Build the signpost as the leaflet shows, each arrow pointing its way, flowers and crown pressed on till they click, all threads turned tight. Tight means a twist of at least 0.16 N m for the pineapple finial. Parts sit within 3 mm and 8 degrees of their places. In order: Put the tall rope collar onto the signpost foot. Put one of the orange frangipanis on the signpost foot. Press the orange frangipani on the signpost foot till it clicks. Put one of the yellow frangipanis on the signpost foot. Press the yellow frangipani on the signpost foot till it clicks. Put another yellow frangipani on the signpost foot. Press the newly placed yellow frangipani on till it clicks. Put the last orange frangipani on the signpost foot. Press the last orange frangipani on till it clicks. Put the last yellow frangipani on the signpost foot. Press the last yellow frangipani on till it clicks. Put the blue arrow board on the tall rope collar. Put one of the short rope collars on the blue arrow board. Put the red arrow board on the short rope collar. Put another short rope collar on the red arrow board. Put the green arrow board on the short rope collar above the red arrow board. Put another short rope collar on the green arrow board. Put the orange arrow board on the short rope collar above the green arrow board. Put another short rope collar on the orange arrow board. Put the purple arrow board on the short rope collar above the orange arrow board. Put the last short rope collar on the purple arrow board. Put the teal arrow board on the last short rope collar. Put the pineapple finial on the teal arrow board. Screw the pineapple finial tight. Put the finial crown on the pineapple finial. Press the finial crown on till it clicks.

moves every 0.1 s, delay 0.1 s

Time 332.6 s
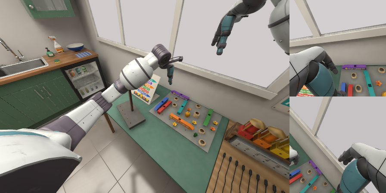C543 R585533373500600500538500593119t521486652i530630654m506630655e636546278 L553604401527596491472499404034t521480653i522405655m509446593e437606342 E522543

L537537489499499496500
R500500500 L537538488499498496500
L536539488500498496500
L536539489500499495500
L535541489500499495500
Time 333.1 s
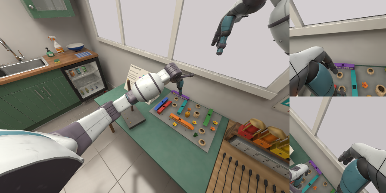C543 R585533373500600500538500593119t521486652i530630654m506630655e636546278 L572622396533594490474499403034t521480653i522405655m509446593e447615337 E522543

L534541489499498496500e520518484
L534541490499498496500e520516485
L533541490500498496500e520516483
L532542490500498496500e520516482
L530539491500499496500
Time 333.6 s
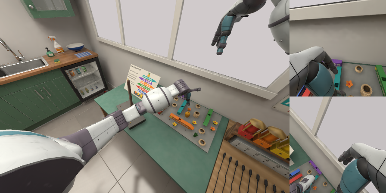C543 R585533373500600500538500593119t521486652i530630654m506630655e636546278 L591644389540591489476499403034t521480653i522405655m509446593e458625328 E522543

L527538492500499496500
L521530494500498496500
L514522496
L508512498
hold
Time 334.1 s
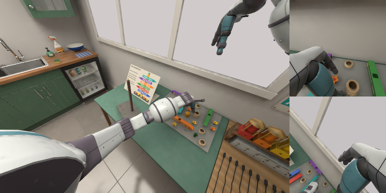C543 R585533373500600500538500593119t521486652i530630654m506630655e636546278 L605662385545588489478499402034t521480653i522405655m509446593e468631320 E522543

hold
hold
L505503498
L511505497
L517509495
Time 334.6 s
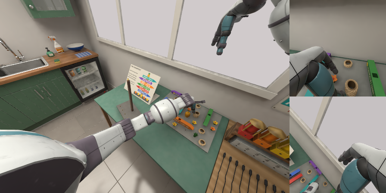C543 R585533373500600500538500593119t521486652i530630654m506630655e636546278 L607664384546588489478500402034t521480653i522405655m509446593e471631319 E522543

L520513494e516498496
L519517494
L514519496
L508518497
L504513498
